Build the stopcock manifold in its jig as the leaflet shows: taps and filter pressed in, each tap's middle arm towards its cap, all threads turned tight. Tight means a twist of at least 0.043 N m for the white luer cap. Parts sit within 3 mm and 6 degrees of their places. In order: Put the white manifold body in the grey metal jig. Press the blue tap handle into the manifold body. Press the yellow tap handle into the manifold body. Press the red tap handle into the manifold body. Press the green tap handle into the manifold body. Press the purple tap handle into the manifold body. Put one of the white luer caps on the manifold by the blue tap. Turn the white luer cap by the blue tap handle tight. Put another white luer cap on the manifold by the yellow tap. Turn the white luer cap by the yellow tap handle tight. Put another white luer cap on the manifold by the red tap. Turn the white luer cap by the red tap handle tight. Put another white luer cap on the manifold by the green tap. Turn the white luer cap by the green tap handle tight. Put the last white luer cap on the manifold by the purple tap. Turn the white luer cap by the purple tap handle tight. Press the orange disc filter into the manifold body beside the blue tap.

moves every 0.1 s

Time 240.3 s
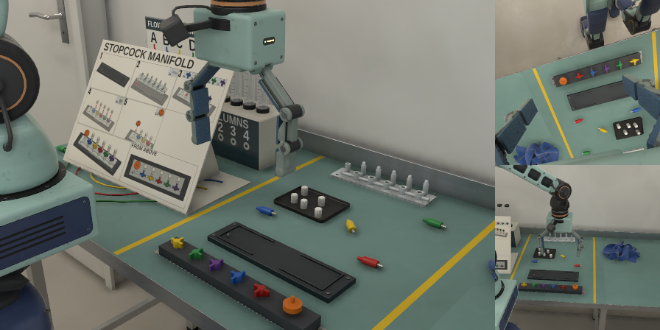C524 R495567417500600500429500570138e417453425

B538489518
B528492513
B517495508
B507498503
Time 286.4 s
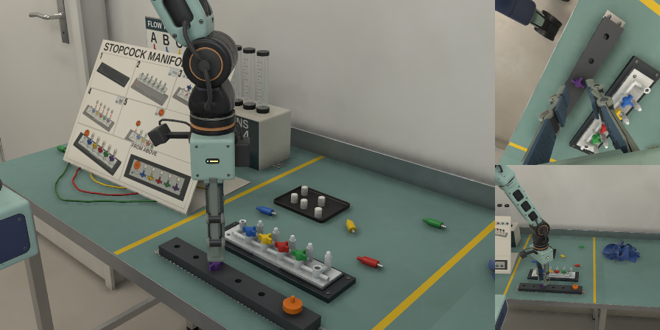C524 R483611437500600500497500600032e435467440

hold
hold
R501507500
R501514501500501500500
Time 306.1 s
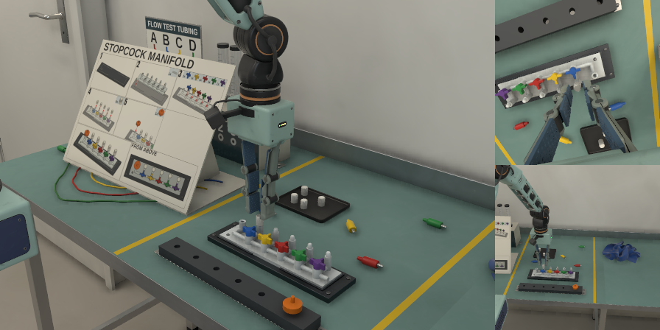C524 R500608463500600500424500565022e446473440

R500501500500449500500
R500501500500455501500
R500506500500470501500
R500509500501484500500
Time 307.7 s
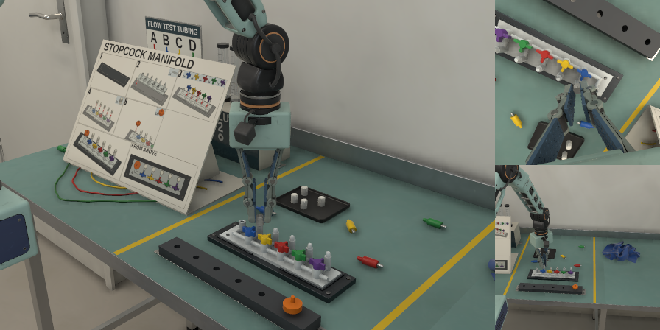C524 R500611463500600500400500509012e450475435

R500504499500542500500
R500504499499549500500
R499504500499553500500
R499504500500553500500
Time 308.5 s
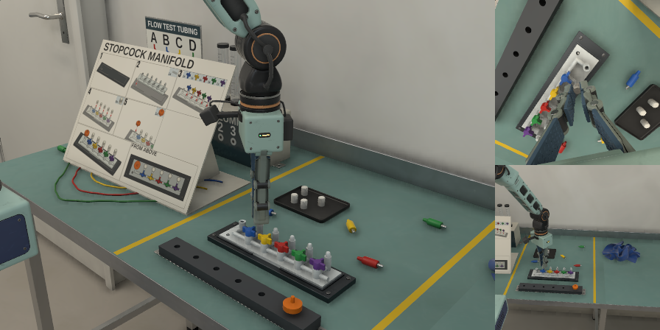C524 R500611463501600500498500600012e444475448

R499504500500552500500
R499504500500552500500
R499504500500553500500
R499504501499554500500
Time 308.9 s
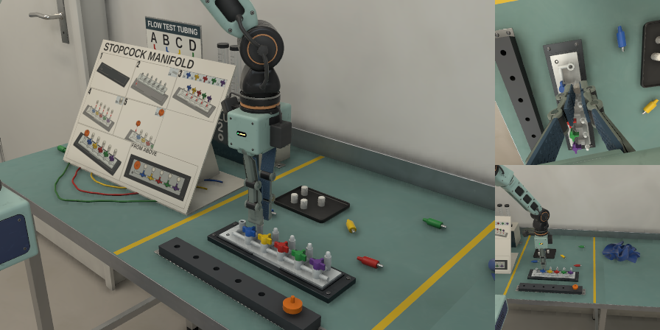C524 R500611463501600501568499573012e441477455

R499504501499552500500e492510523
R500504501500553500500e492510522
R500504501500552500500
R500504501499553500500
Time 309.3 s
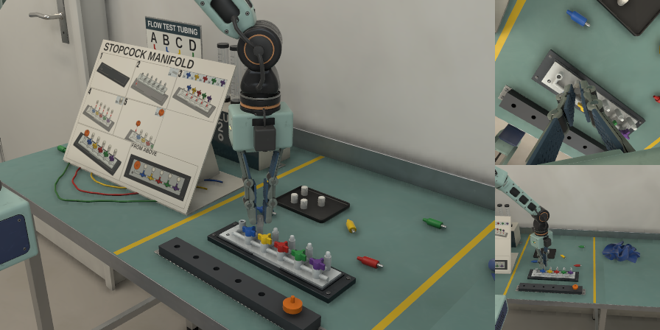C524 R500611463500600500600500505012e437480463

R500504501499553500500
R500504500500552500500
R500503500500547500500
R500503500500540500500
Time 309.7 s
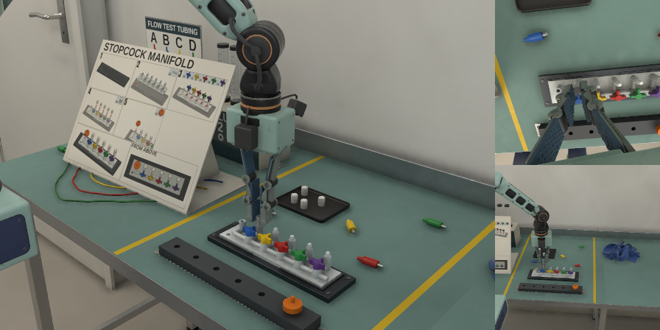C524 R500612463500600500578501437012e434484470

R500503500499523500500
hold
R500503500500503500500
hold
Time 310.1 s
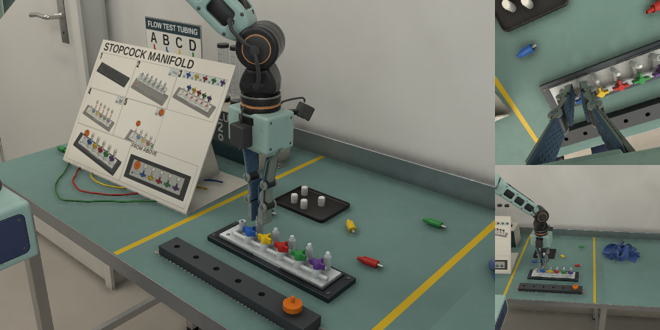C524 R500612463500600500564500423012e433485472

hold
R500502500
R500501500
hold
R500500500500501500510
hold
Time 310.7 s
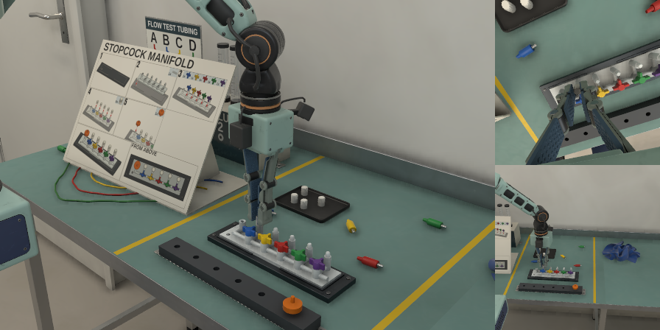C524 R500612463500600500564500423014e433485472

hold
hold
hold
hold
R501490501500498500500
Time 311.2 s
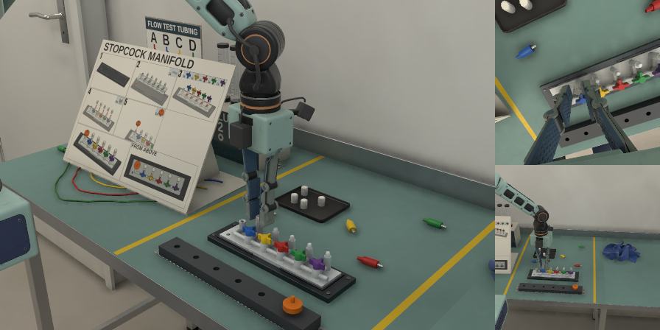C524 R500611463500600500563500423022e433485472

R503481504500493500500
R509485514500476500500
R517496524500459500500
R521503530500449501500
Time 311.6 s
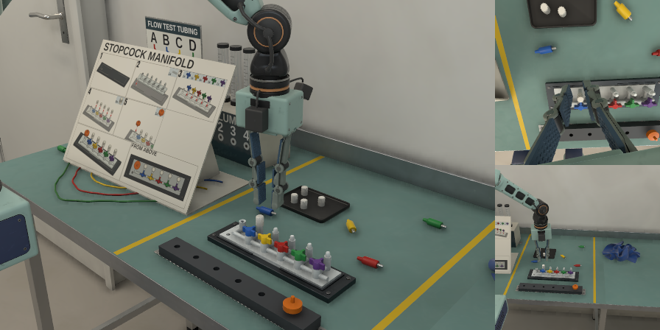C524 R505607470500600500590500456022e433484470

R522504531500447500503
R522504531501447500500
R521504531501446500500
R521504531501447500500
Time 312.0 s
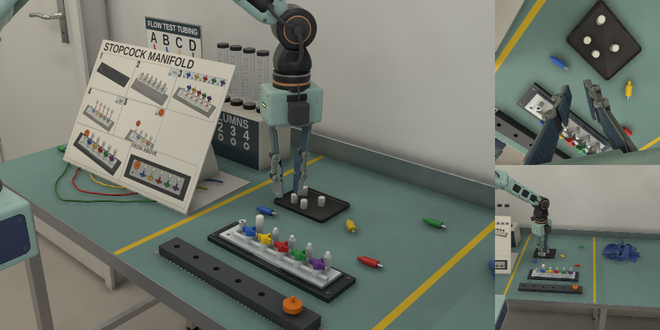C524 R514608484500600500594501534025e442489469

R520505531501447500500
R519507528501448500500
R517509523501451500500
R510512514501463500500
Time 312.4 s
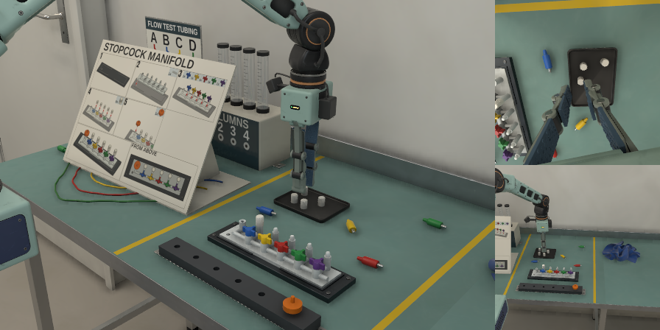C524 R522611495499600499546501589025e451496468

R504514506501475499500
R501509502501487499500
R500503500
R500500500500500500500
R500500500500500500500
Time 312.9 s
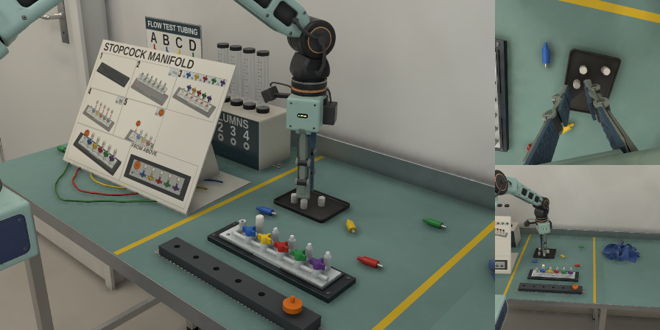C524 R522615496500600500531500595025e453499467

hold
hold
R499506499
R499512499
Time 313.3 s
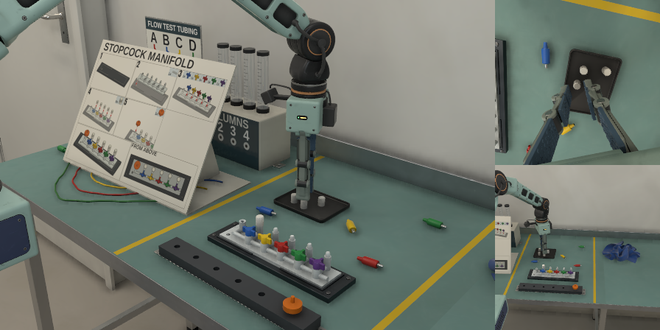C524 R522616495500600500530500595025e453499467

R499514499
R499511500
R499507500
hold
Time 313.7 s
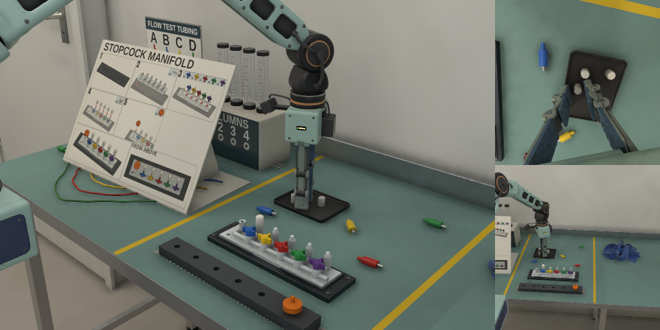C524 R522620495500600500531500595025e454501468

hold
R500500500500500500475
hold
hold
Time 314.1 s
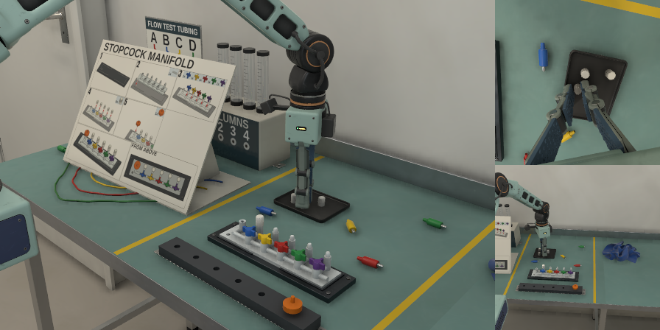C524 R522620495500600500531500595013e454501468

hold
hold
hold
hold
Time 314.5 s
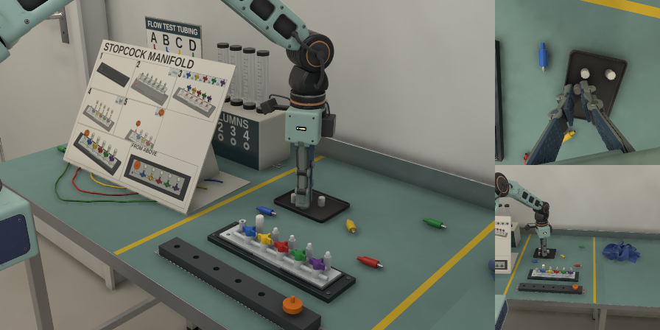C524 R522620495500600500531500595012e454501468

hold
R500490500
R500479500
R500470499500497500500
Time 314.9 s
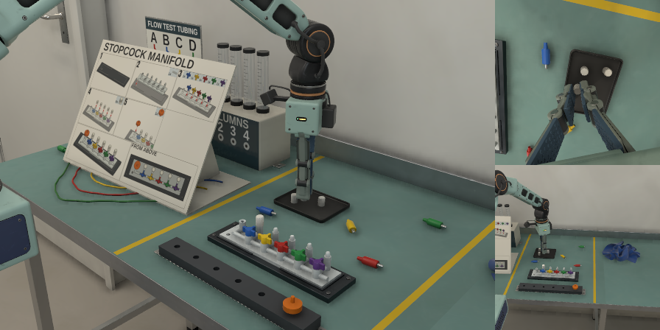C524 R522614495500600500530500595012e453499467

R499469497500492500500e491483495
R497476492500476500500
R494487486500459501500
R493495481500451501500
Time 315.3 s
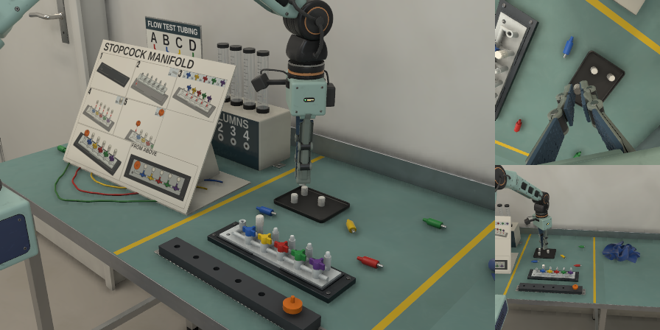C524 R520606491500600500487500599012e451491462

R493498481500448501500
R493499482500447500500
R493499482500447500500
R492499482500448501500
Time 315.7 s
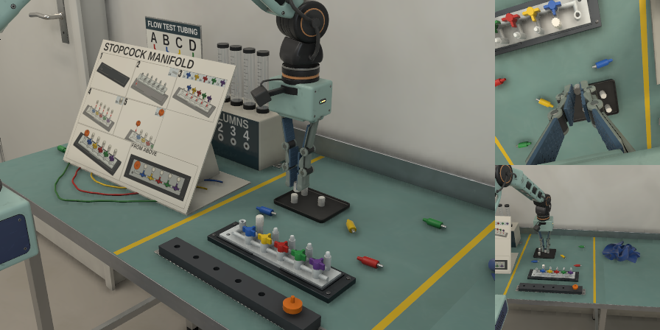C524 R517605483501600500421500561012e452485452

R492499482500448501500
R493500481500447500500
R493499482500447500500
R493499482500447501500
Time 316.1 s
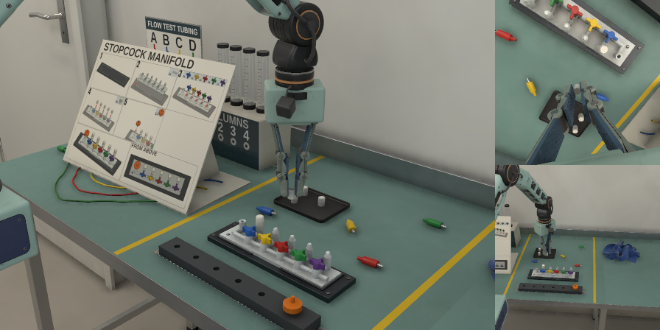C524 R514605475500600500401500487012e454481442

R493499482500447501500
R492500481500448500500
R492499481500447500500
R492499481500447501500
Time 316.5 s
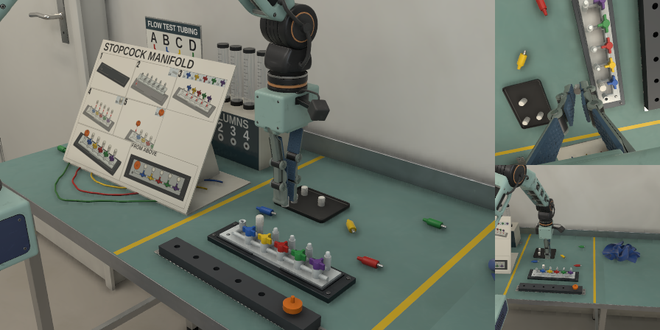C524 R511605467500600500439500421012e454478431

R493500482500448501500
R493500482501448501500
R493499482501448501500
R494502484500449500500
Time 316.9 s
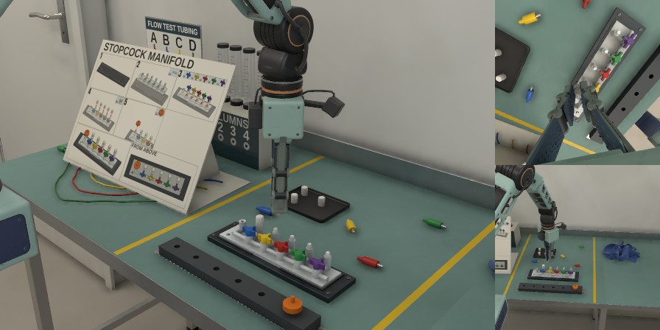C524 R508604459500600500511500401012e455477420

R495505488500454500500
R497508494500463501500e510509478
R499508498500475501500e512512478
R500506500500487500500e508509486
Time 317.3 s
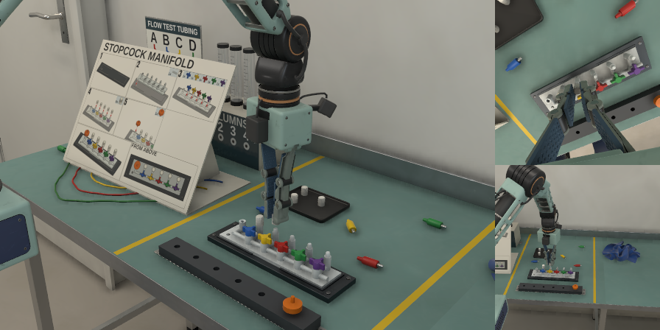C524 R507607457500600500557500418012e458480411

hold
hold
hold
hold
R500504500
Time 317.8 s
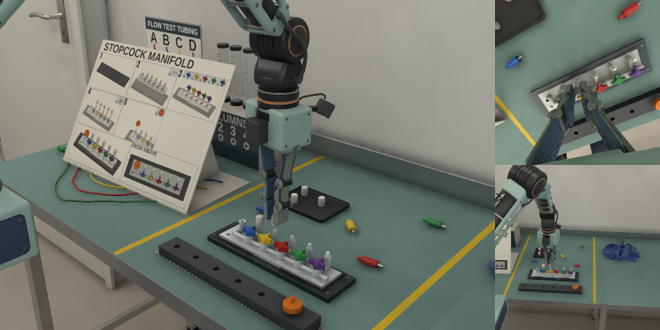C524 R507608457500600500557500418012e459481410

R500507500e505505496
R500509500e506507494
R500507499e505506494
R500504499
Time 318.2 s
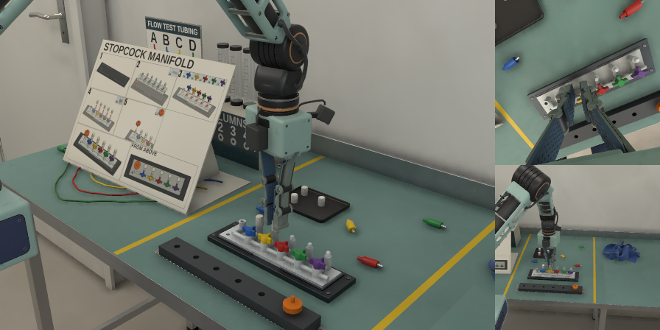C524 R507610457500600500557500418012e461483408

R499504500500499500500
hold
hold
R500504500500516501500
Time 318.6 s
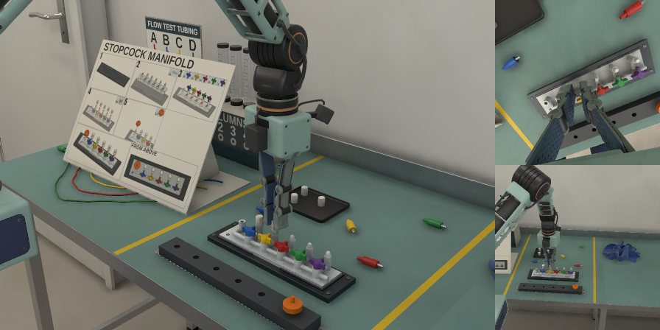C524 R507610457500600500556500417012e461483408

R500504500500533500500
R499504500499545500500
R499504500499552500500
R499504500500555501500
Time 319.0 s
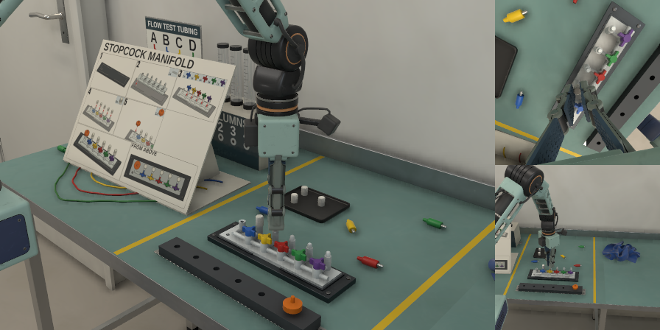C524 R507610457501600500490500400012e459480414

R499504500500555500500
R499504500499555500500
R499504500499556501500
R499504500500555501500
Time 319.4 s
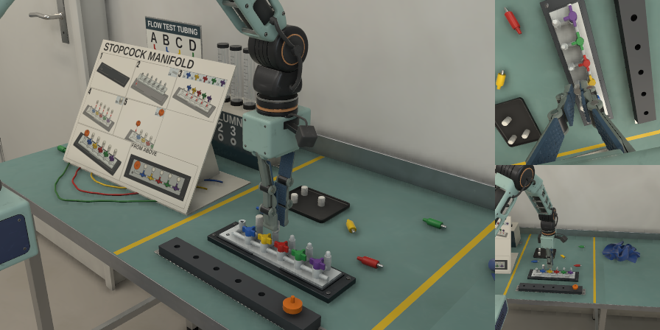C524 R507610456500600500421501438012e456478422

R499504500500555500500
R499504500499556500500
R499504500499555501500
R499504500500556501500
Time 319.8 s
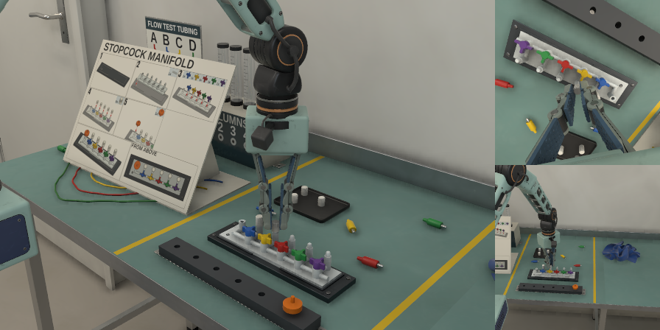C524 R507611457500600500401500515012e453476429

R499504500500556500500
R499504500500555500500
R500504501500555500500
R500504500500555500500
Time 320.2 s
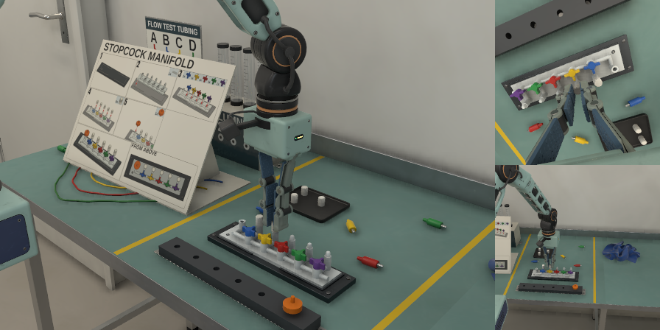C524 R506611457500600500443500582012e450476437

R500504500499556500500
R500504500500556500500
R500504500500555500500
R500504500500556500500
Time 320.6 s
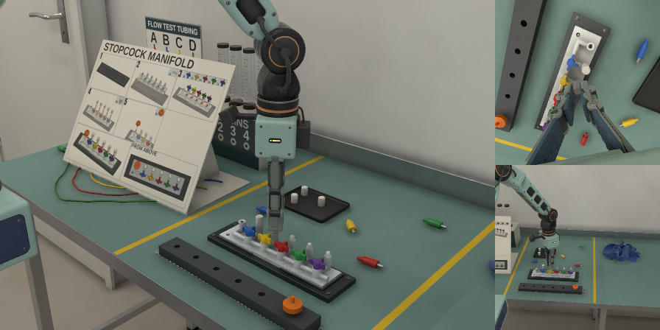C524 R506611457500600501522500598012e448477444

R500504500499555500500
R500504500499555500500
R500504500499556500500
R500504500499555499500
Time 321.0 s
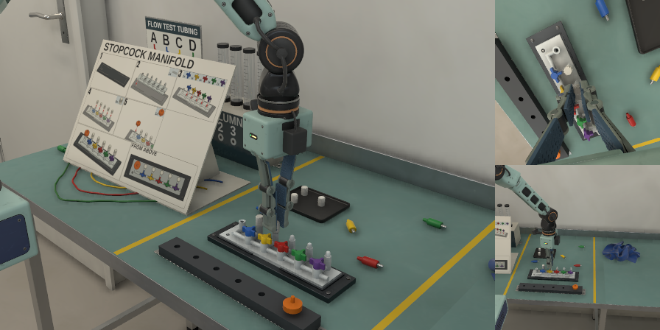C524 R506611457500600500586500552012e445479452

R500504500499556499500
R500504500499556500500
R500504500499555500500
R500504500499556500500
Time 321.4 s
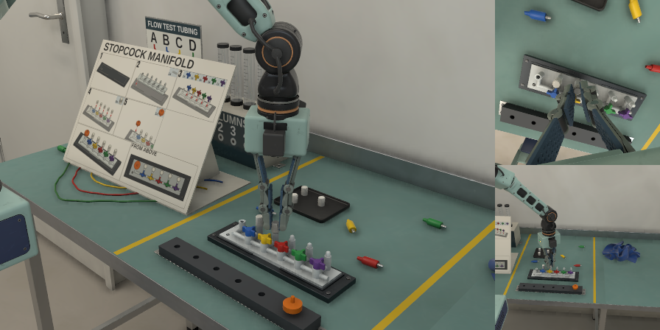C524 R506611457500600500596500473012e442481460

R500504500499554500500
R500504500499549500500
R499504500499539500500
R499503500499524500500
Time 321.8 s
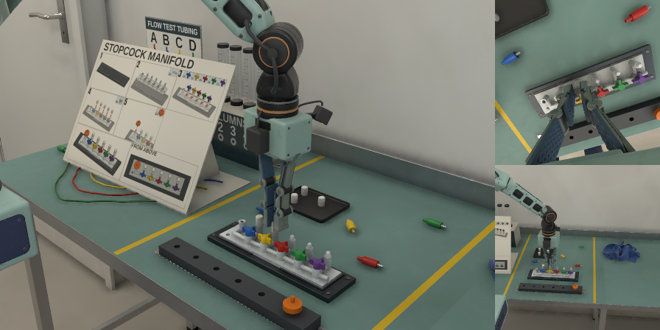C524 R506611457500600501561500420012e440485467

hold
hold
R500503500500500500500
hold
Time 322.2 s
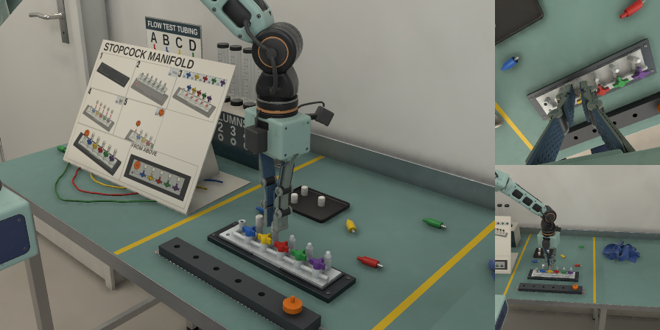C524 R506611457500600500558500418012e439485468

hold
R500502500
R500500500
hold
R500500500500500500510
hold
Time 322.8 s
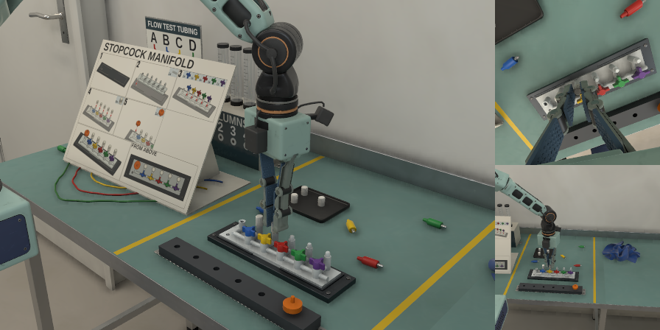C524 R506611457500600500558500418017e439485468

hold
hold
R500499500
R500494500500497500500
R500489500500490500500
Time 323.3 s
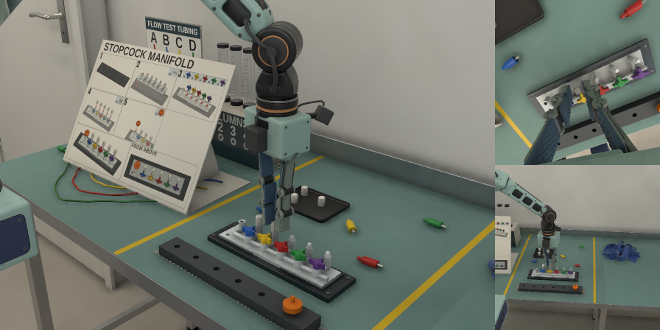C524 R506610457500600500559500419022e439485467

R500491500500476500500
R500497500500462501500
R500500500500452501500
R501500500500448500500
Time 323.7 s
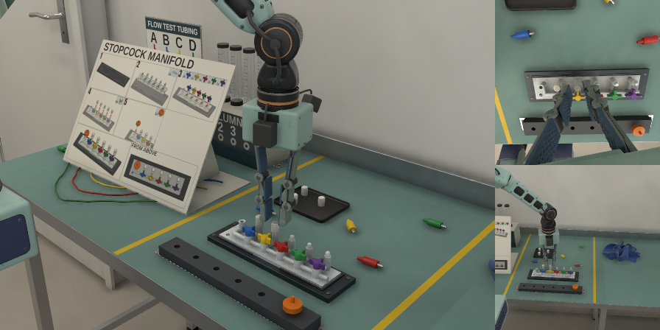C524 R506608457500600500591500458022e440481462

R500500500500446500500
R500500500500447500500
R500501500501447501500
R500500500501447501500
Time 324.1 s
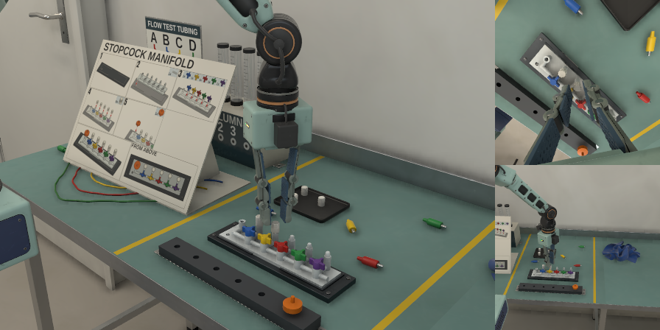C524 R506608457500600500593500537022e443478454

R500500500500447500500
R500500500500447500500
R500500500500446500500
R501500500501447500500
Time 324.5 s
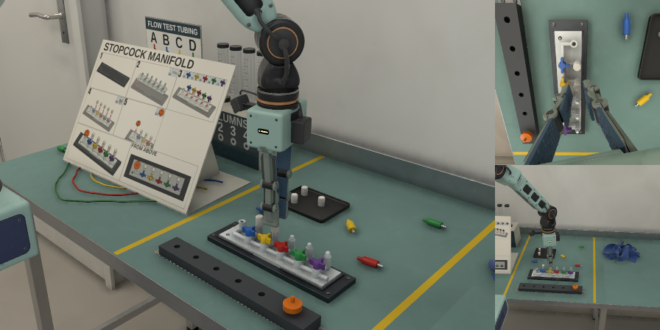C524 R507608457500600500539500592022e445476447

R500500500501446501500
R500500500500446501500
R500500500500446500500
R500500501500448500500
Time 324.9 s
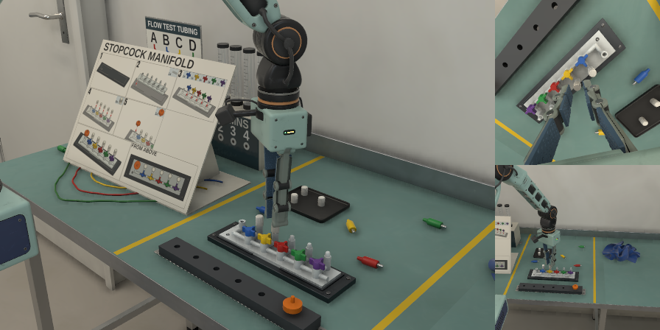C524 R507608457500600500461500592022e448475440

R500501500500447500500
R500501500501447501500
R500500500501451501500
R500501500500456500500
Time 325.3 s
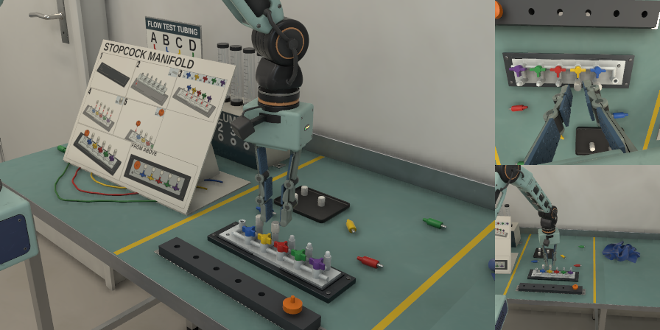C524 R507608457500600500408500539022e451475433

R500506500500469500500
R499509500500484500500
R500507500500493500500
R500502501500498500478
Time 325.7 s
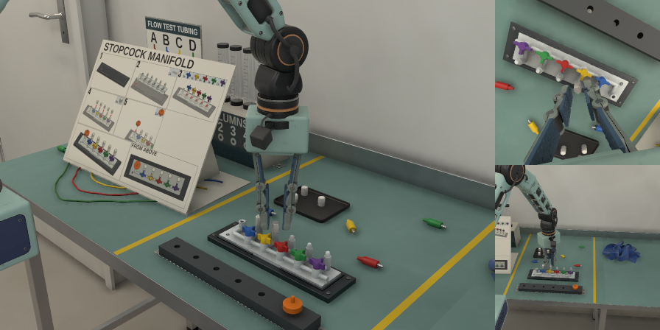C524 R507611457500600500400500508022e453476431

R500500500
hold
hold
hold
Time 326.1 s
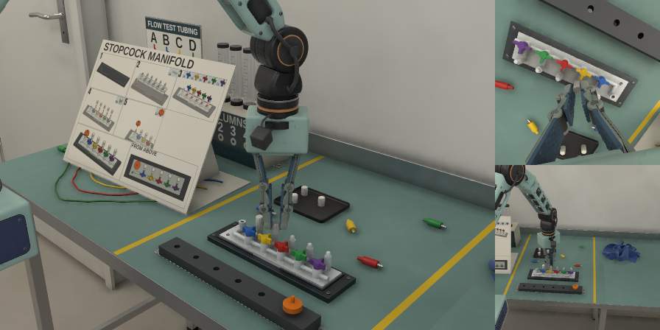C524 R507611457500600500400500508012e453476431

hold
hold
R500502500
R500503500500502500500
R500504500500515500500
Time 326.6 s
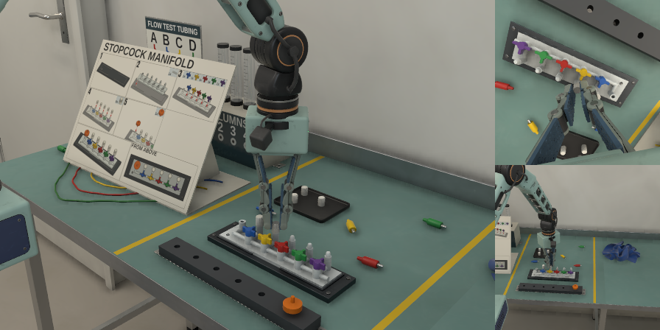C524 R507611457500600500400500509012e453476431

R500504499500530500500
R500504499500542500500
R499504500499548500500
R499504500499551500500
